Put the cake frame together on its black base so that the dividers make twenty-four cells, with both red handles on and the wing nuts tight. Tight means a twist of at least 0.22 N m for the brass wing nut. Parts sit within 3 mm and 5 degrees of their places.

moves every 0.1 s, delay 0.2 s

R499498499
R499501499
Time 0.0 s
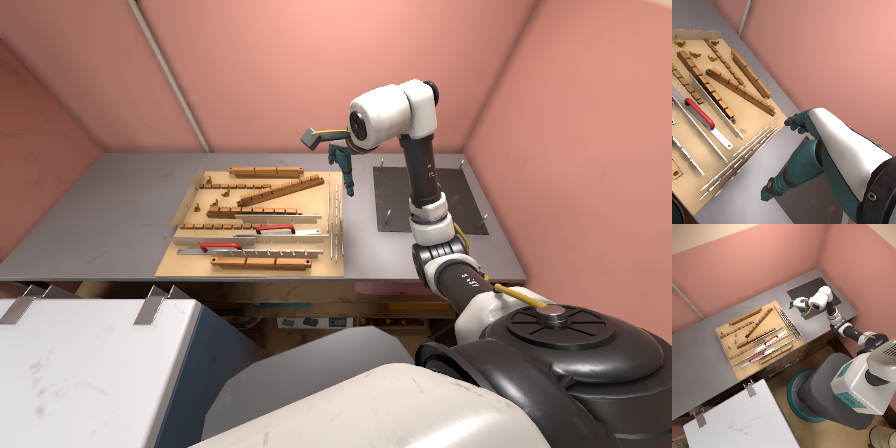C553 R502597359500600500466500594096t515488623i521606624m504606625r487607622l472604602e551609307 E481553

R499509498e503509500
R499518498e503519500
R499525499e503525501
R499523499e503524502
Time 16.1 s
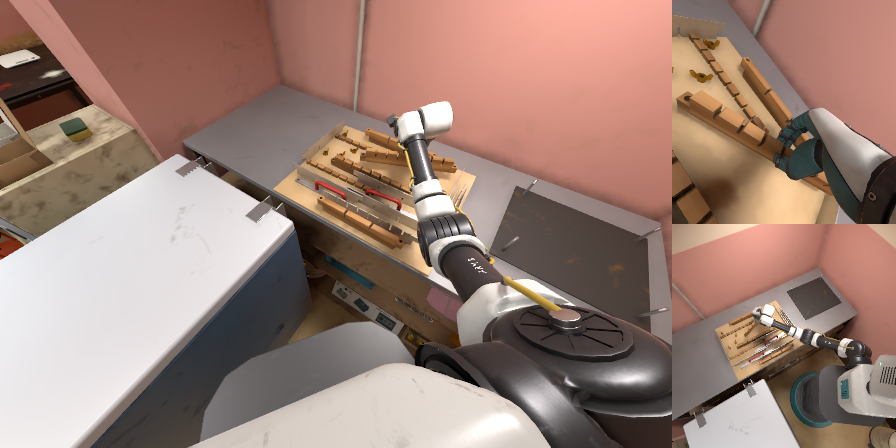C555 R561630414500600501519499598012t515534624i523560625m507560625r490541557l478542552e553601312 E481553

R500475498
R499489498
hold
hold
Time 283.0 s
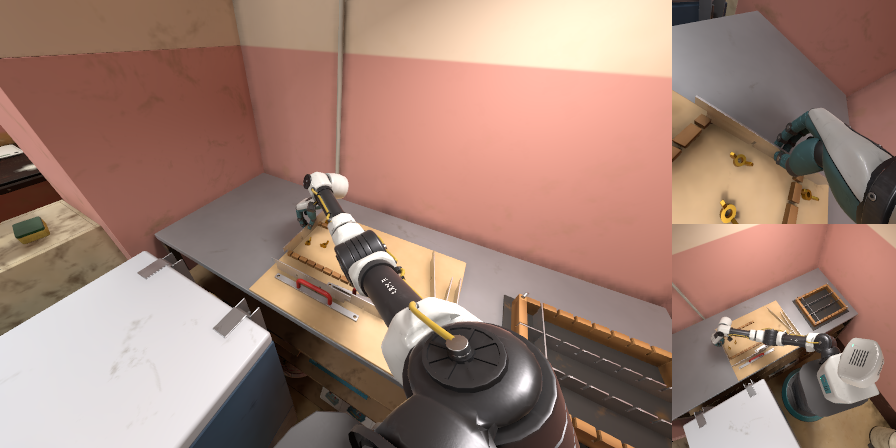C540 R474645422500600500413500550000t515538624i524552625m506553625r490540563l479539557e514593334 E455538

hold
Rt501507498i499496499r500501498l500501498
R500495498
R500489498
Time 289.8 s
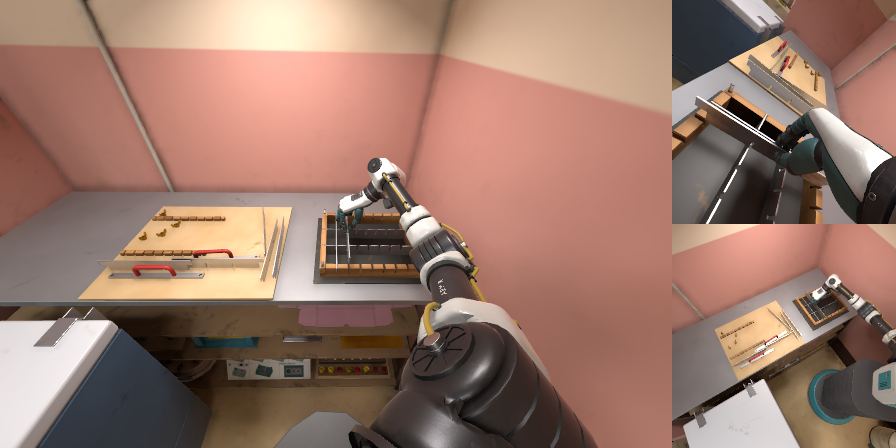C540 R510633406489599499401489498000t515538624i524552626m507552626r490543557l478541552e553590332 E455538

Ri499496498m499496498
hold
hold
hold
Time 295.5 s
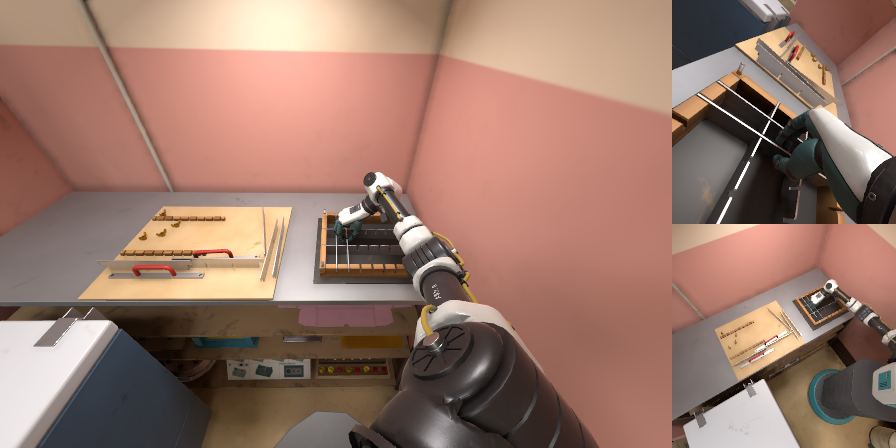C540 R510645406491600501400491497013t515533624i524561625m507560625r490541566l479539559e550595331 E455538

R501457498m499501500
R501459498m499499500
R501473498
hold
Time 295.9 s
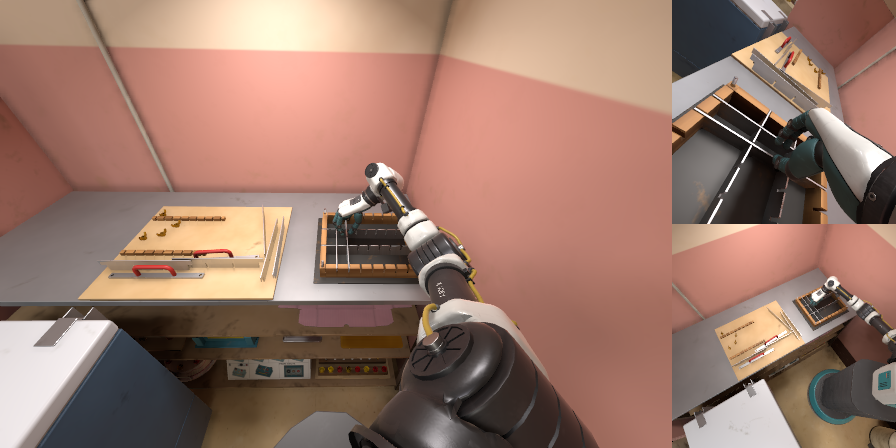C540 R510635406491600501400491497015t515533624i524561625m507563625r490541566l479539559e554591331 E455538

hold
hold
R499498498
hold
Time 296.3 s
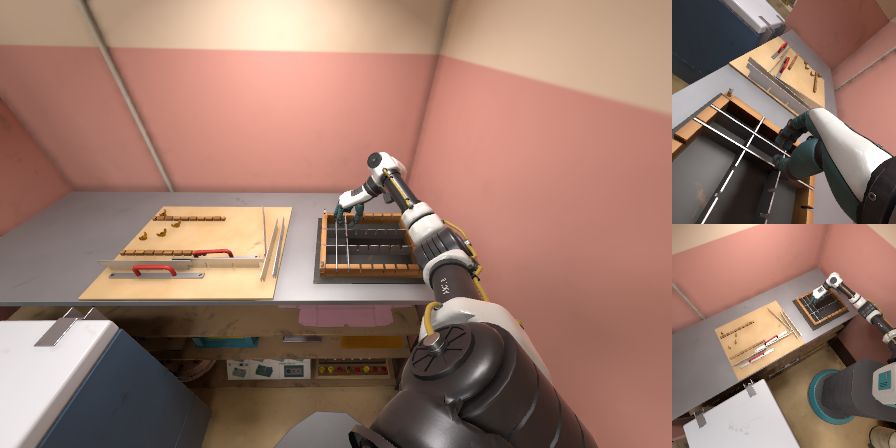C540 R510629406491600501400491497014t515533624i524561625m506561626r490541566l479539559e555589332 E455538

R499498498
hold
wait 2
B503500504
B510500514
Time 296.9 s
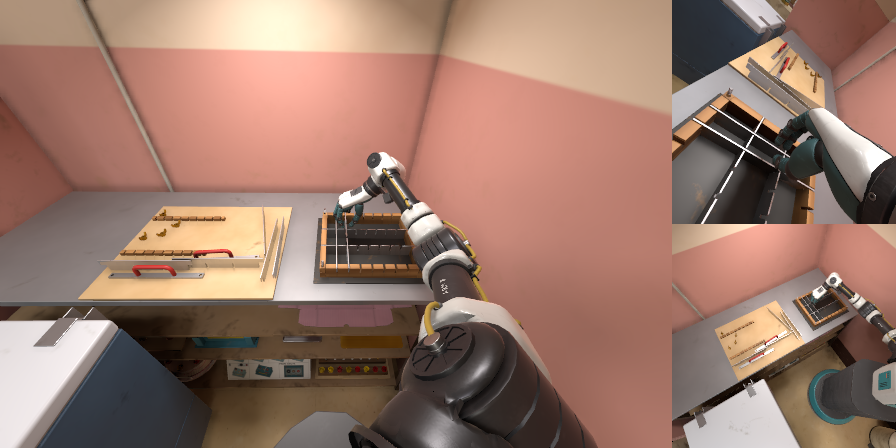C540 R510629406491600501400491497014t515533624i524561625m506561626r490541566l479539559e555589332 E455538

B521500528
B531500542
B538501551
B542501556
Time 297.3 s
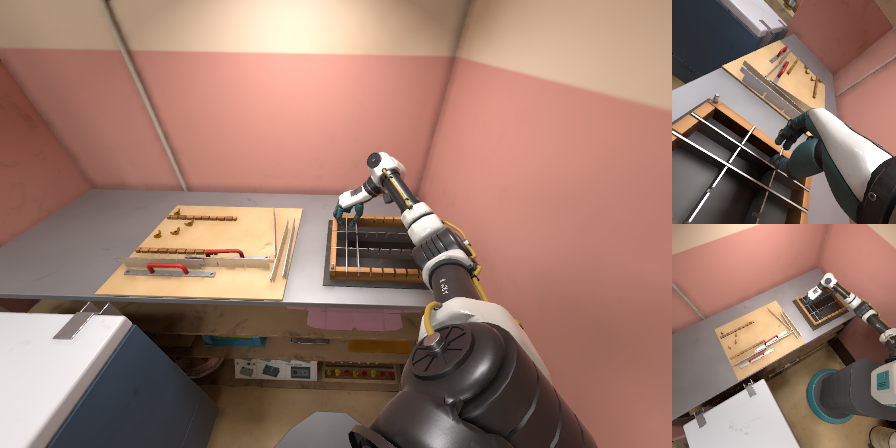C539 R509628407491600501400491497014t515533624i524561625m506561626r490541566l479539559e555589332 E454538

R499498499 B541501556
B536501550
B530501541
B520500527
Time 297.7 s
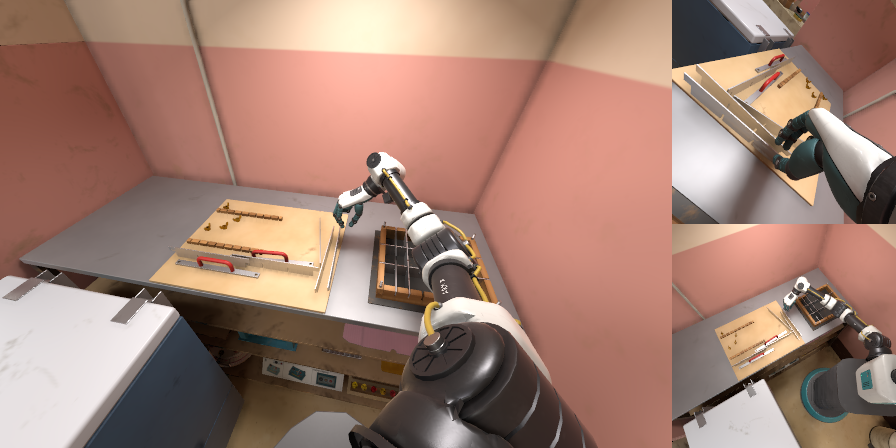C540 R510629406491600500400492497014t515533624i524561625m506561626r490541566l479539559e555589331 E455538

B509500513
hold
hold
hold
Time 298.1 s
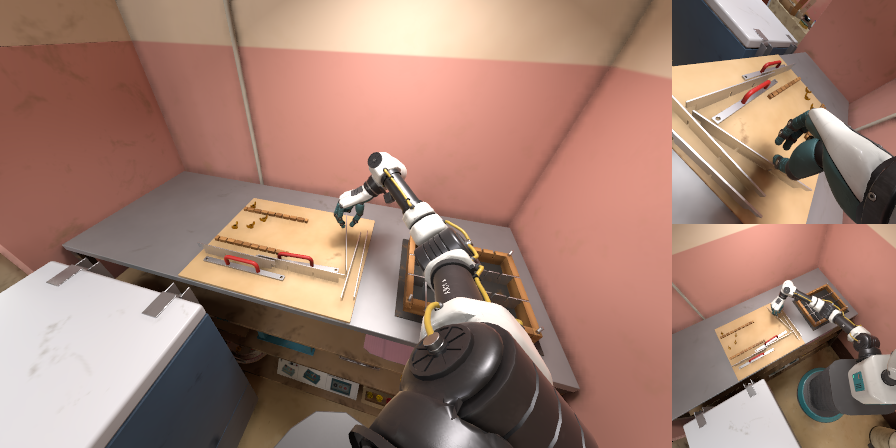C540 R511629405492600501400492497014t515533624i524561625m506561626r490541566l479539559e557589330 E455538

hold
hold
hold
hold
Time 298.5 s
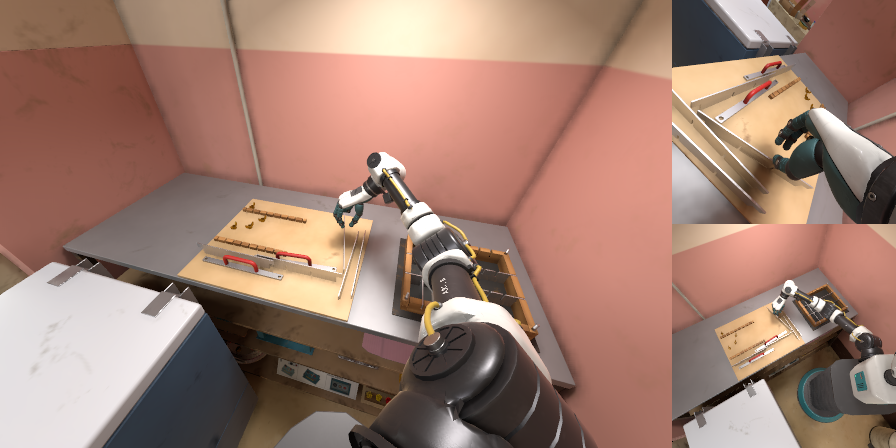C540 R510629406491600501400491497014t515533624i524561625m506561626r490541566l479539559e554589332 E455538

hold
R496501492500503495500
R491506488499505491500
R492516490499504493500
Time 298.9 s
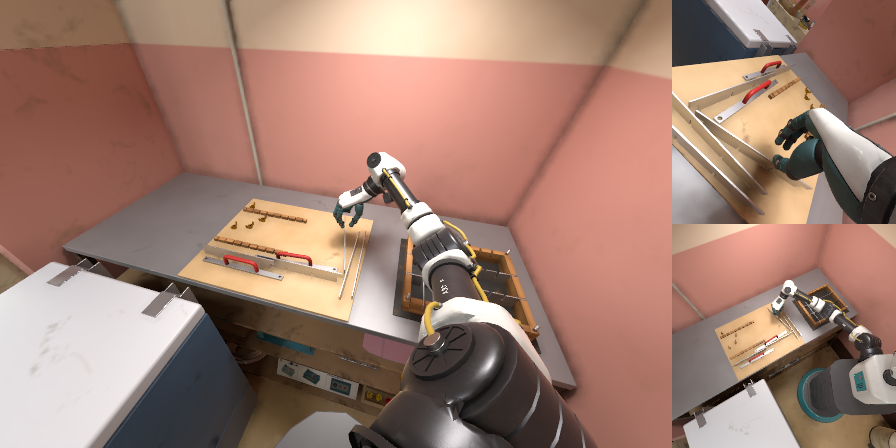C540 R510629406492600501400492497014t515533624i524561625m506561626r490541566l479539559e554589332 E455538

R497521495
R500516498
R500505499
hold
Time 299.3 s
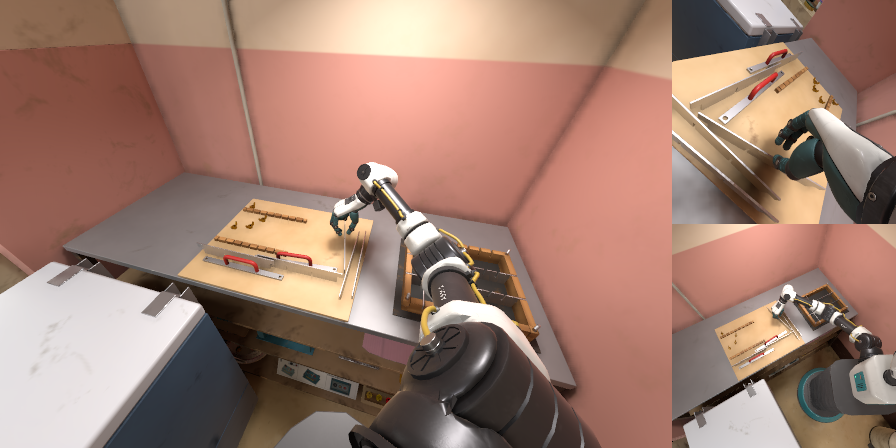C540 R508636403500600500400500502014t515533624i524561625m506561626r490541566l479539559e555594330 E455538

hold
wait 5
R501498499
hold
hold
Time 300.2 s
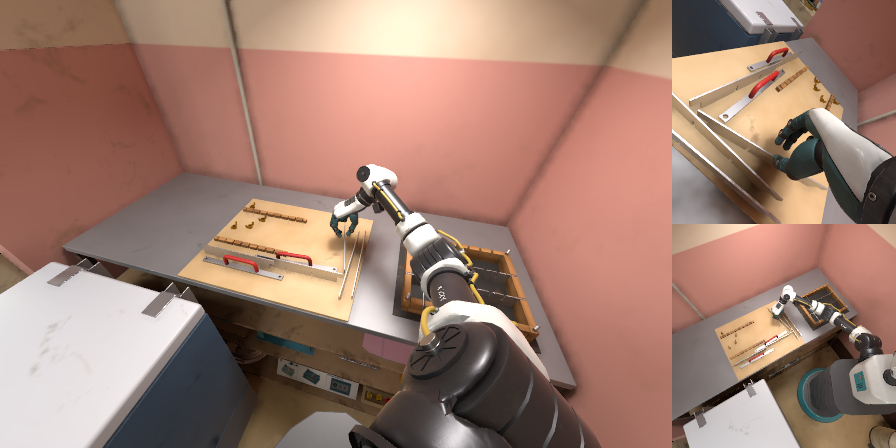C540 R508637404500600500400500502014t515533624i524561625m506561626r490541566l479539559e554594330 E455538

hold
R501504500
R502509501500501499500
R501512500
R500511499
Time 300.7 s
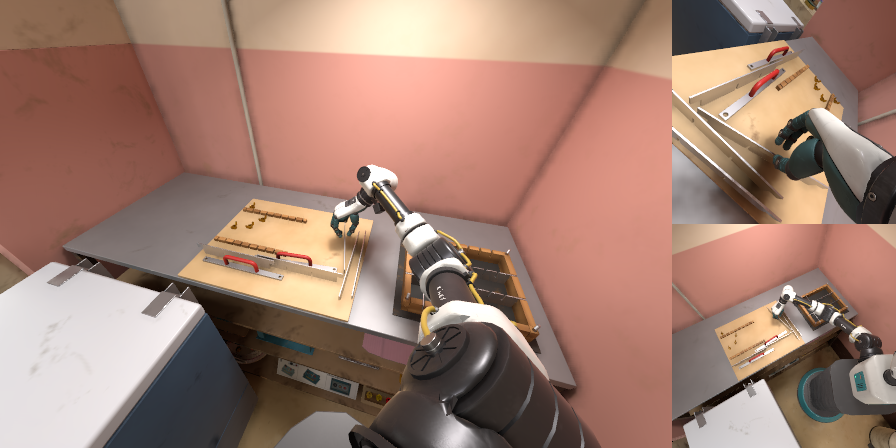C540 R509638404500600500400500502014t515533624i524561625m506561626r490541566l479539559e554594330 E455538

R500511498
R500509498
R500505498
hold
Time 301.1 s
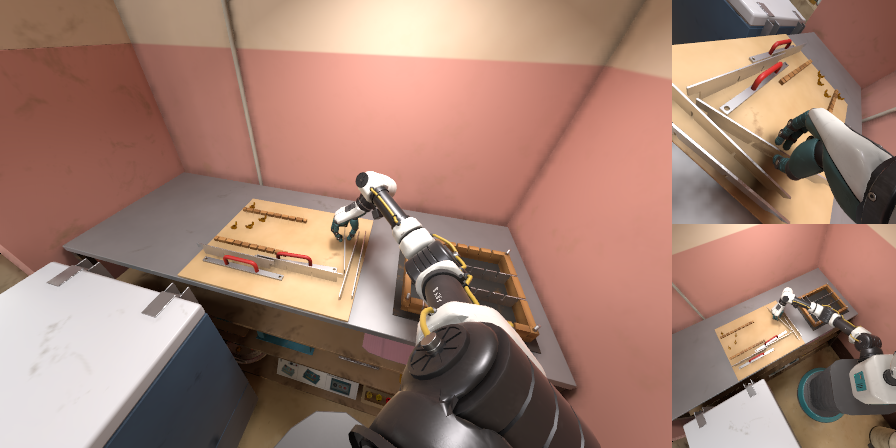C540 R509643405500600500400500503014t515533624i524561625m506561626r490541566l479539559e552596330 E455538

hold
R500498498t500504500i500495500m500494500
hold
Ri500494500m500494500
Rt500504501i500494500m500494500
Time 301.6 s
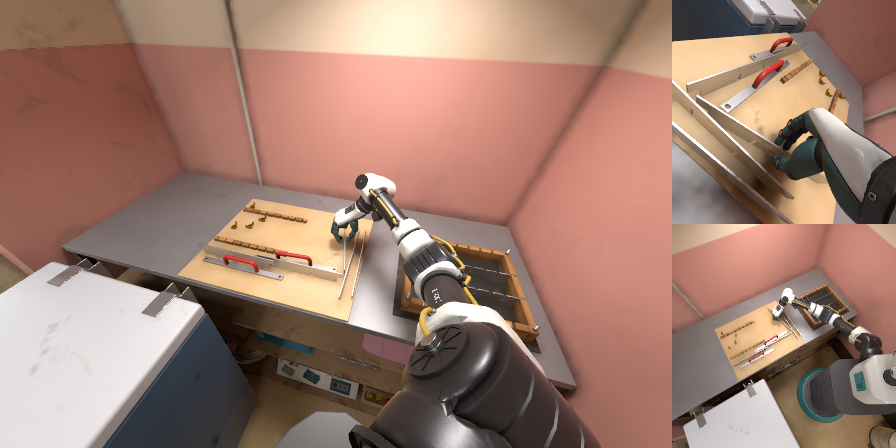C540 R509645405500600500400500503012t515533624i524560626m506560626r490541566l479539559e551597329 E455538

Ri500494500
Rt500505500
Rt500505498i499498499m500498498
Rt501509496i498497498m500496497r500500497l500500497
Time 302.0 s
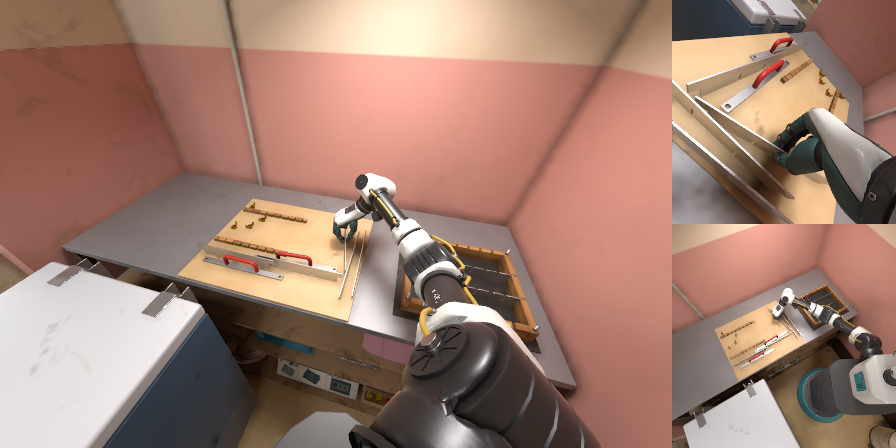C540 R509645405500600500400500503001t515537625i524553626m506553626r490541566l479539559e551597329 E455538

Rl501500497
Rt501509497i499494498m500494498r500500497
Rr500500497l501501498
hold
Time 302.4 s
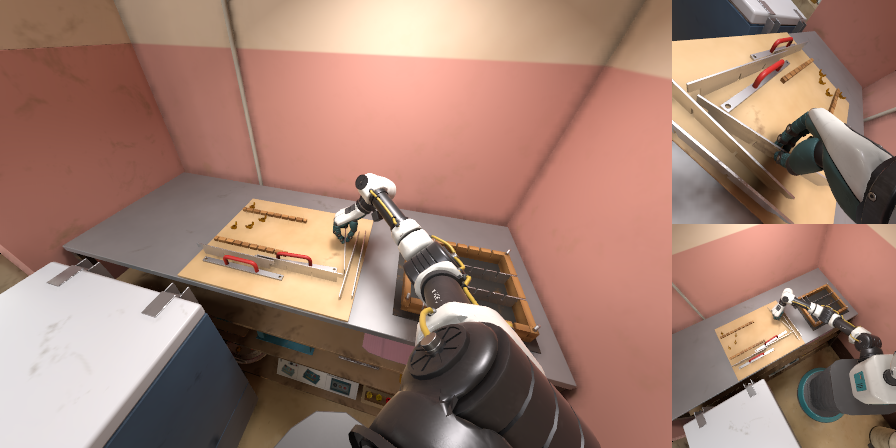C540 R509645405500600500400500503000t515538624i524553626m506552625r490541564l479539557e551597329 E455538

Rr500500497l500500498
Rm499496498r500500497l500500498
R500498498500501500500
R500497498500503500500
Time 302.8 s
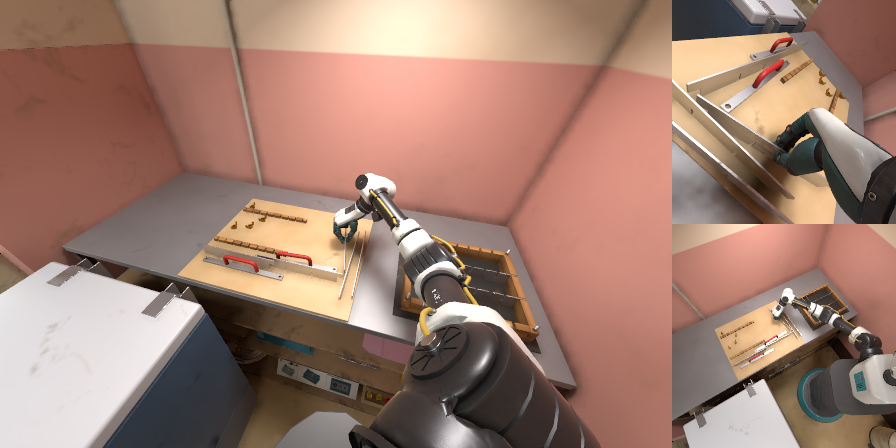C540 R509645405500600500400500503000t515538624i524552626m507551626r490541561l479540555e551597329 E455538

R500497498501504500500r499501499l500501499
R500495499
R500493498500501500500
R500489499i499496499r500501499
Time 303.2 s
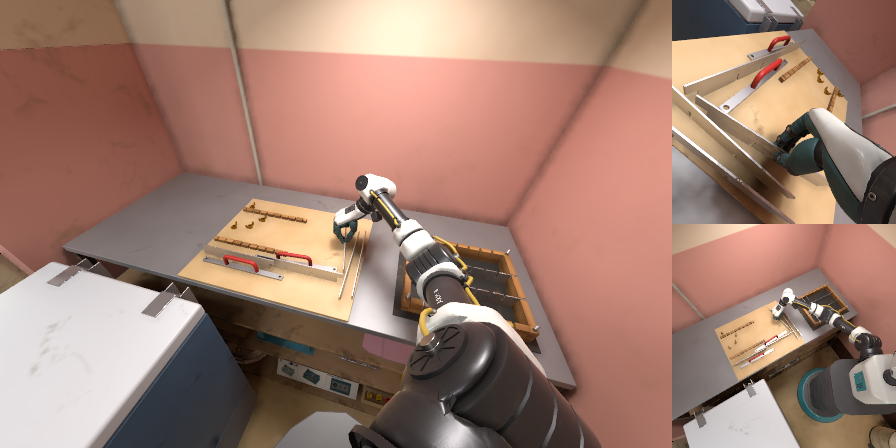C540 R509645404500600500400500506000t515538624i524551626m506551626r490541559l479540553e553597329 E455538

R500484498
R500478498
R500472498
R500466498
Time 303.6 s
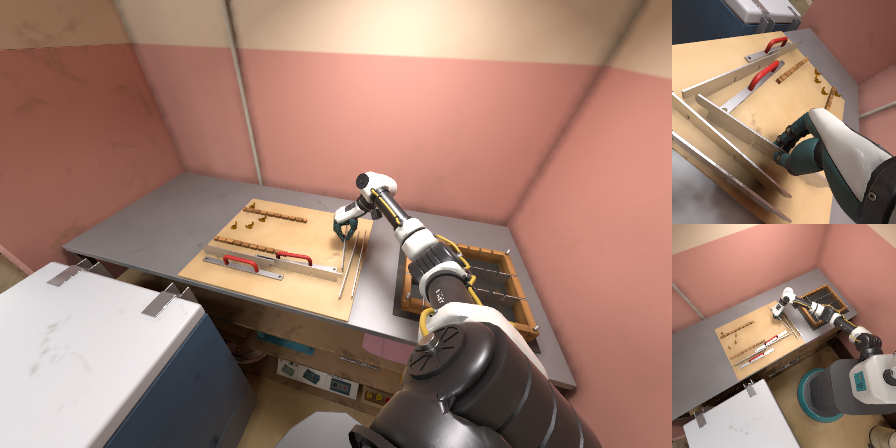C540 R509641405500600500400500507000t515538624i525552626m506551626r490542558l478541553e554596329 E455538

R500461499
R500461498
R500469498
R500483498
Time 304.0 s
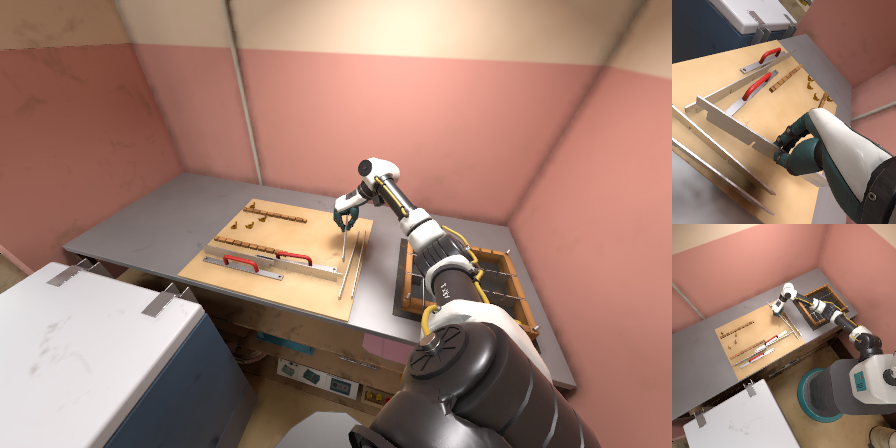C540 R509629405501600500400501507000t515538624i525552626m506551626r490542557l478541552e556591330 E455538

hold
hold
R500498498
hold
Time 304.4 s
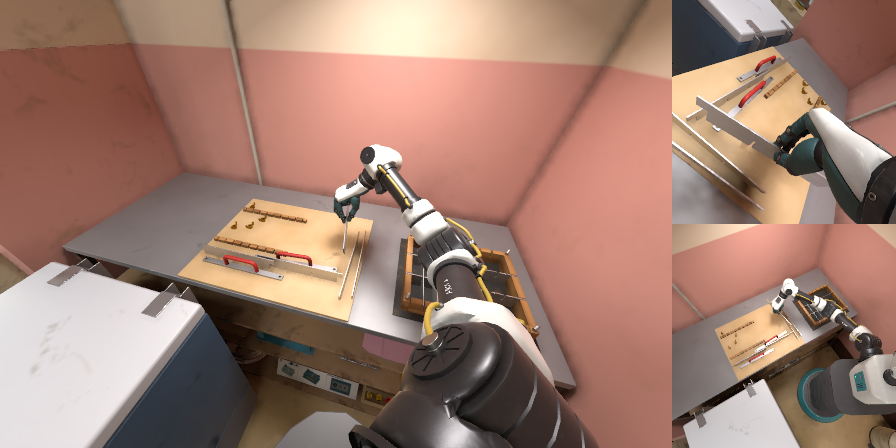C540 R509621405501600500400501507000t515538624i525552626m506551626r490542557l478541552e557589332 E455538

B497500496
B488501483
B476502465
B465504449
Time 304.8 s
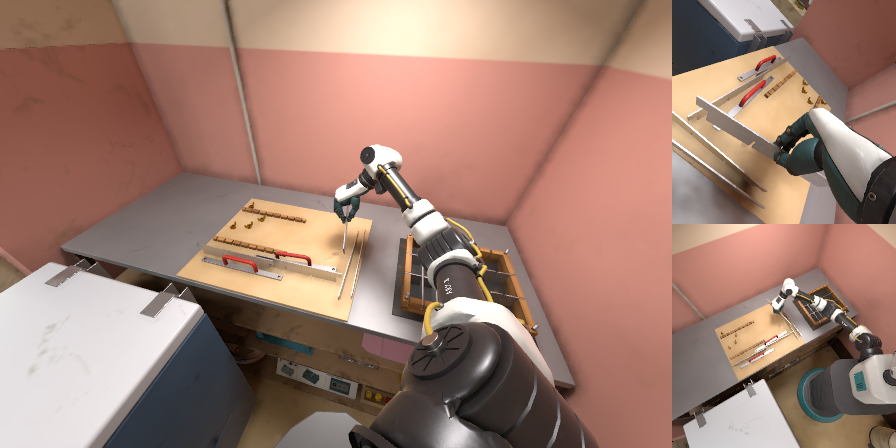C540 R509622404501600500400501507000t515538624i525552626m506551626r490542557l478541552e557588331 E455538

B458505439
B455505436
B457504438
B464503448
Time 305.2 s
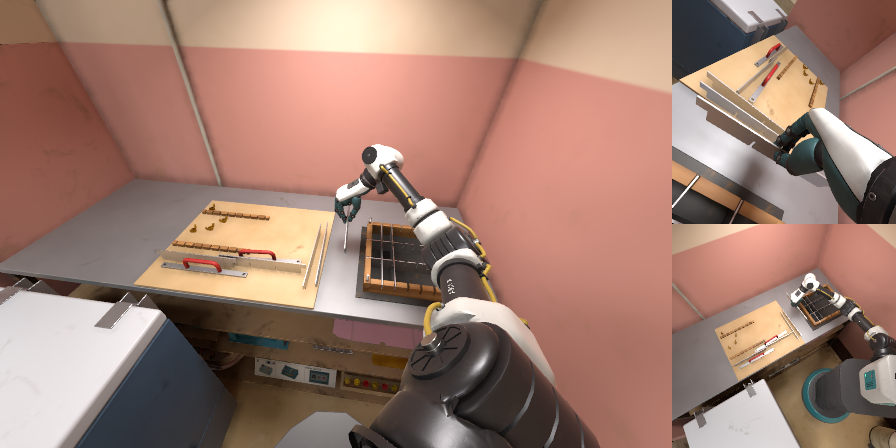C540 R510621404501600500400501507000t515538624i525552626m506551626r490542557l478541552e554588334 E455538

B476503463
B488502481
hold
hold
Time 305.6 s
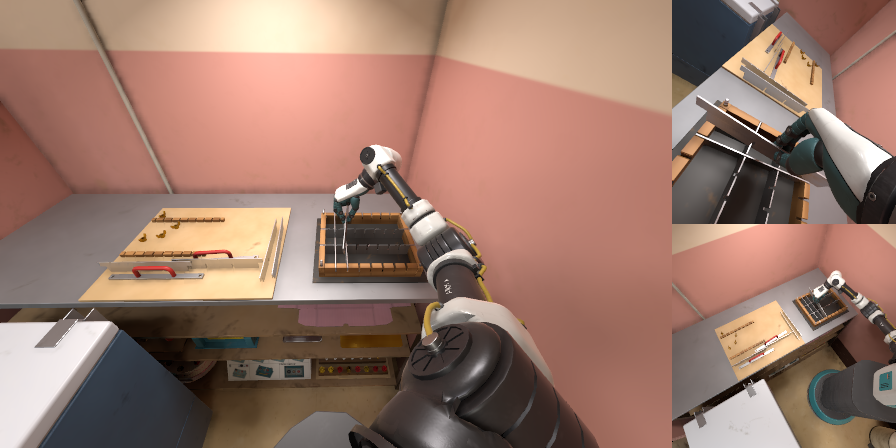C539 R508621405500600500400500507000t515538624i525552626m506551626r490542557l478541552e554589334 E454538

hold
hold
hold
hold
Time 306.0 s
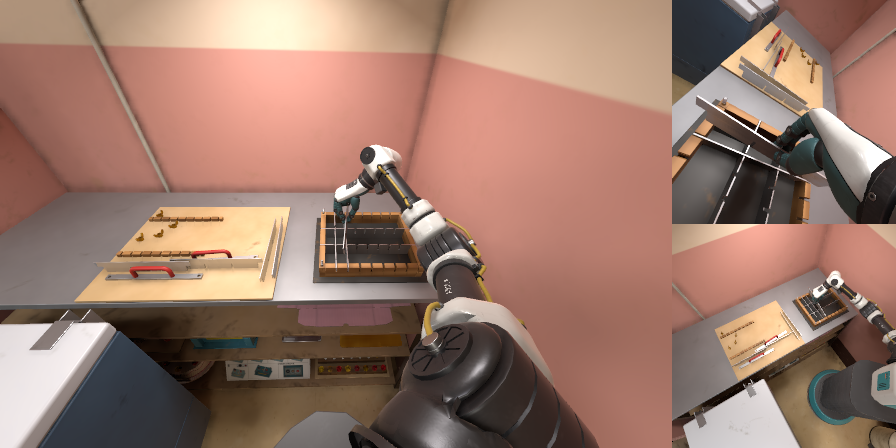C540 R509622404501600500400501507000t515538624i525552626m506551626r490542557l478541552e558589331 E455538

hold
hold
hold
hold
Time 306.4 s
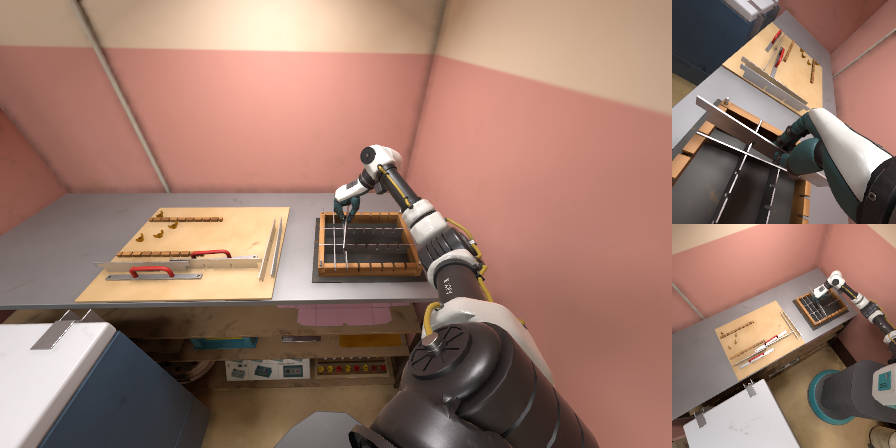C540 R509621404500600500400500507000t515538624i525552626m506551626r490542557l478541552e557589332 E455538

R515498503500496503500
R528500507499492506500
R529506507499492507500
R518514504499494505500
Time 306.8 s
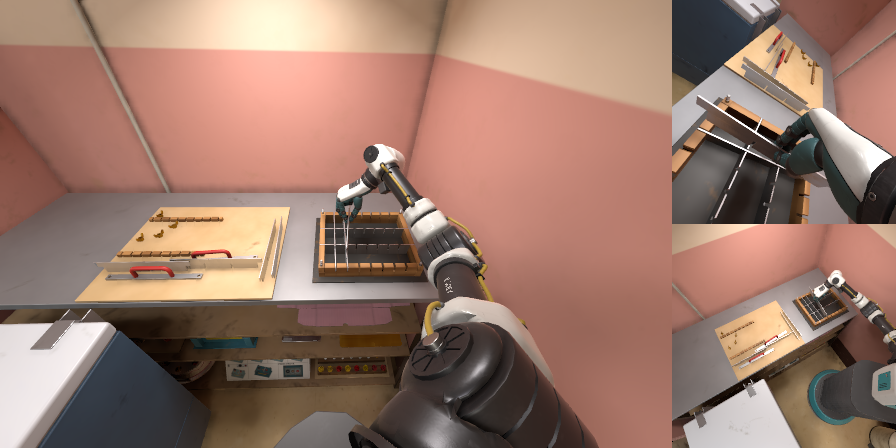C540 R513622406498600500400498504000t515538624i525552626m506551626r490542557l478541552e557588332 E455538

R508518501
R501517498
R500511497
hold
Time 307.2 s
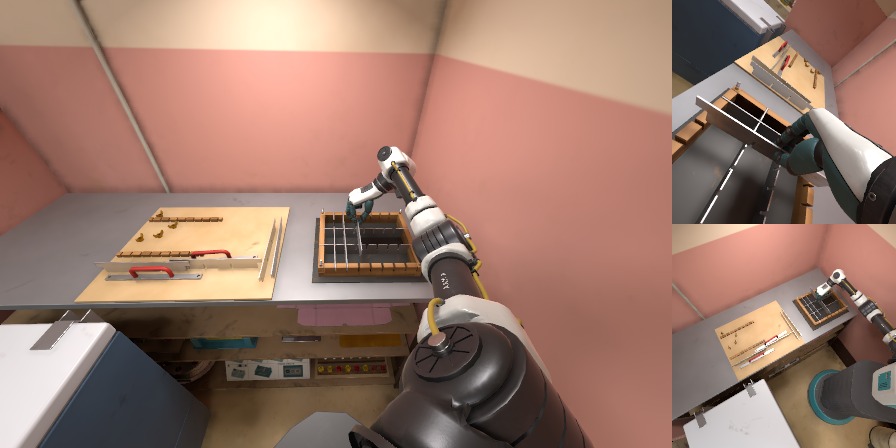C540 R519628408492600498400492497000t515538624i525552626m506551626r490542557l478541552e554586334 E455538

Rt502510497i498495498
hold
hold
hold
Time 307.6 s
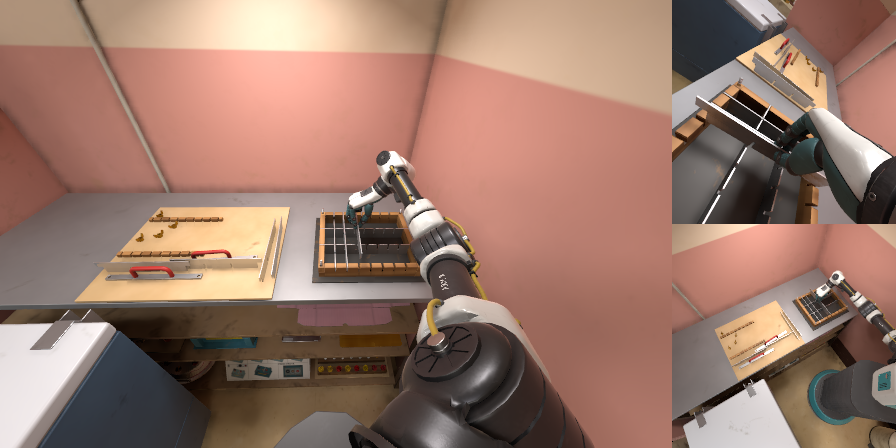C540 R519630408492600498400492497000t516538625i524552626m506551626r490542557l478541552e553587334 E455538

hold
R500497497
hold
R500497497
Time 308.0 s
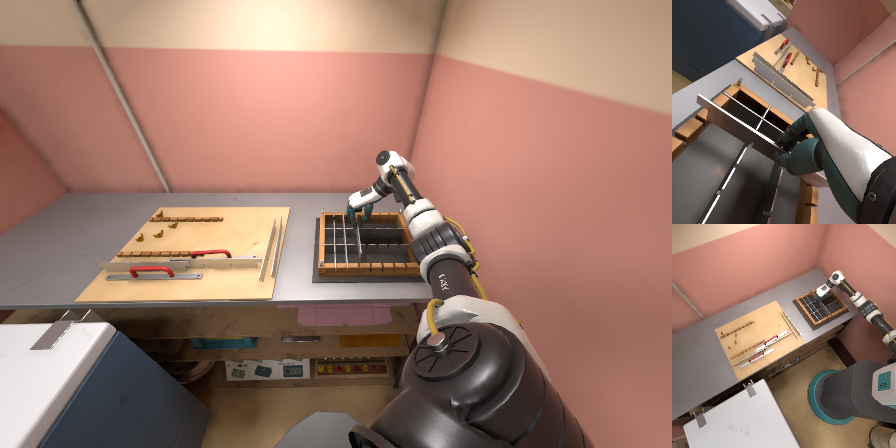C540 R519630408492600498400492497000t516538624i524552626m506551626r490542557l478541552e553587334 E455538

hold
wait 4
R499503497501499501500
R497508496502498502500
R498507496
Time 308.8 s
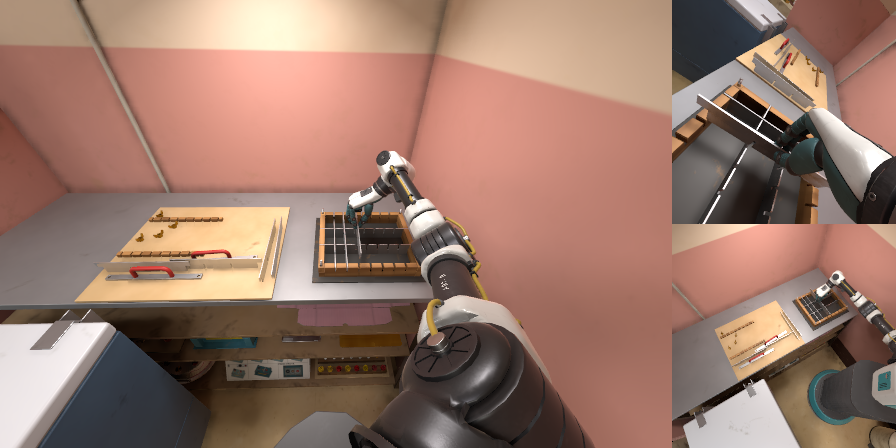C540 R519630408492600498400492497000t516538624i524552626m506551626r490542557l478541552e554587333 E455538

R499501497
hold
hold
hold
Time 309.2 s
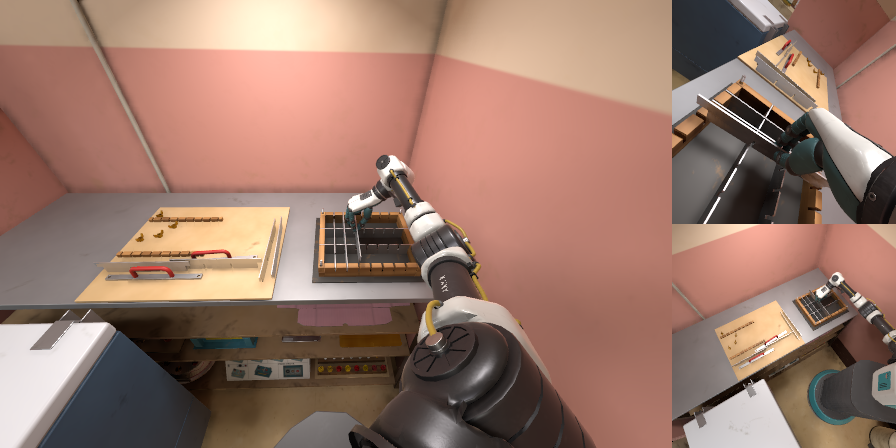C540 R518633407491600499401491495000t516538624i524552626m506551626r490542557l478541552e554588333 E455538

Rt501509497
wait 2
R500498497
R500499497500499500500
R500501498
R499503498
R500505498
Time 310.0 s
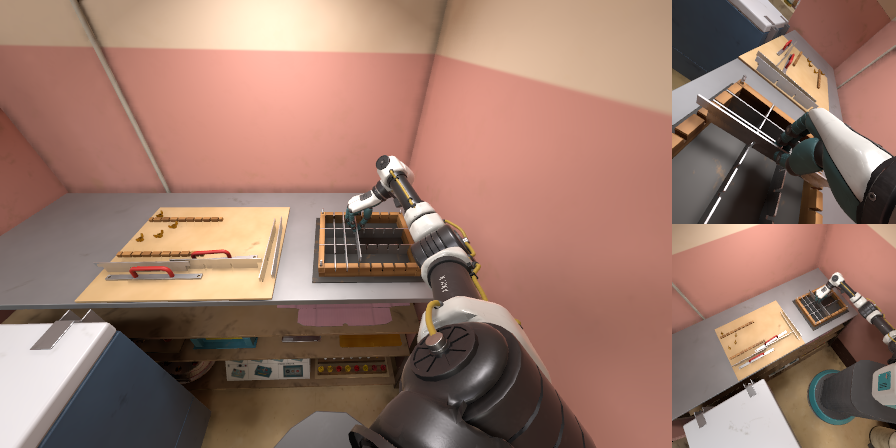C540 R518634407491600499401491494000t516538624i524552626m506551626r490542557l478541552e554588333 E455538

R501506497
R500504497
hold
R500498498
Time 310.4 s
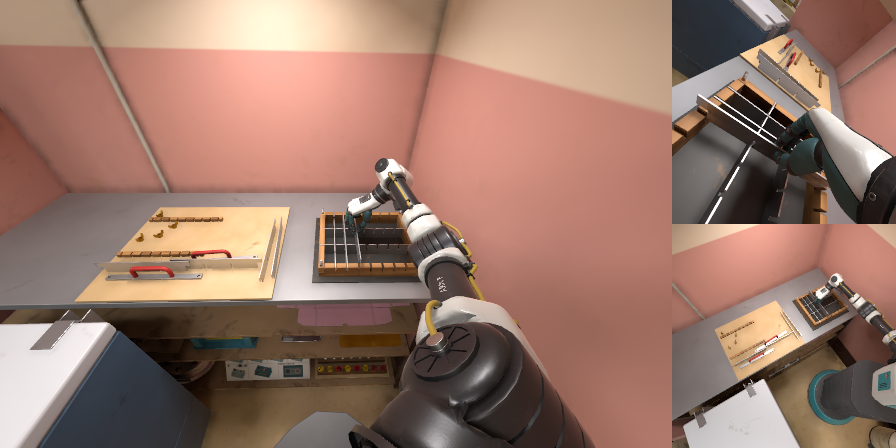C540 R518637407491600499401491494000t516538624i524552626m506551626r490542557l478541552e552589333 E455538

hold
hold
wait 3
R500499497501501500500
R500501497
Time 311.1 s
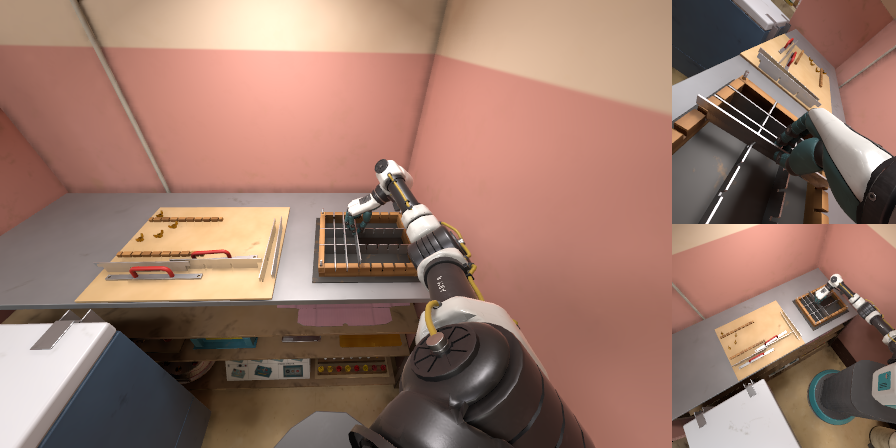C540 R518637407491600499401491494000t516538624i524552626m506551626r490542557l478541552e552589333 E455538

R500503497
R500502498
R500503498
R500503498
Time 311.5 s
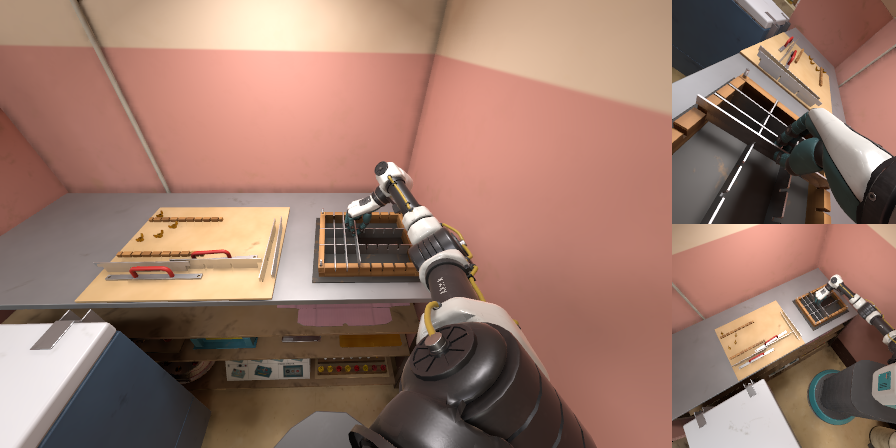C540 R518639407491600500401491495000t516538624i524552626m506551626r490542557l478541552e553590332 E455538

R499503498
R500502498
R500504497
R500507497
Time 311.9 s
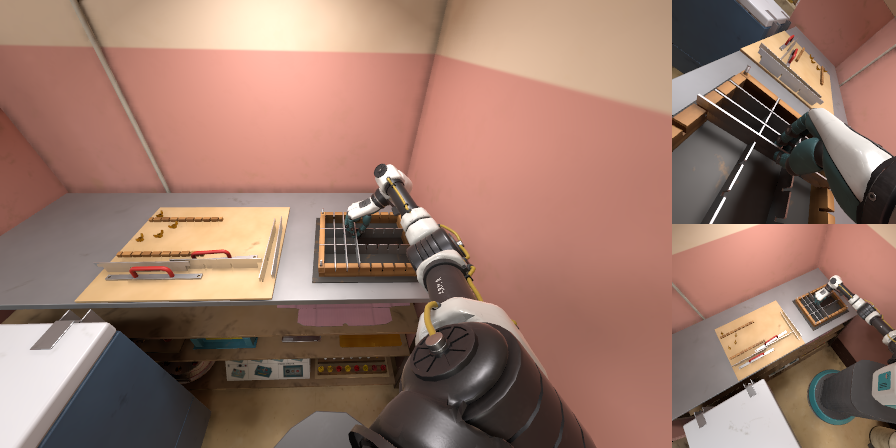C540 R518641407491600500401491495000t515538624i524552626m506551626r490542557l478541552e551590333 E455538

R500509497
R500507498
R500504497
hold
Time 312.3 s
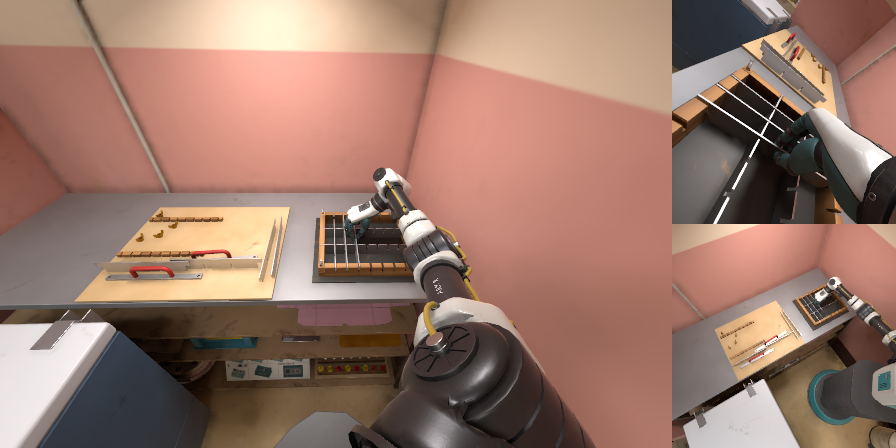C540 R518645407491600500401491495000t516538624i524552626m506551626r490542557l478541552e550591333 E455538

R500498497
hold
hold
Rt500509498i499496499
hold
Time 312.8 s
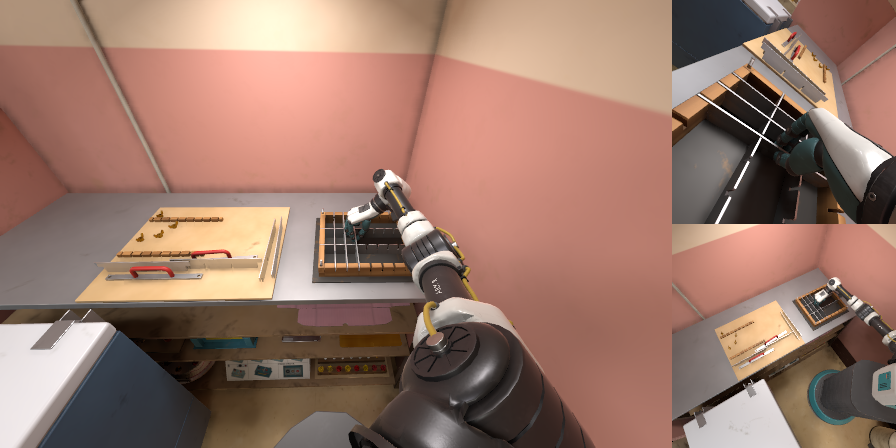C540 R518645408491600500401491495000t515538624i524552626m506551626r490542557l478541552e549591333 E455538

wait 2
Rt500507498i499497499m500497499
Rt500502500i500499500m500499500
Rt500499500i500501500m500501500
Rt500497500i500505501m500503500
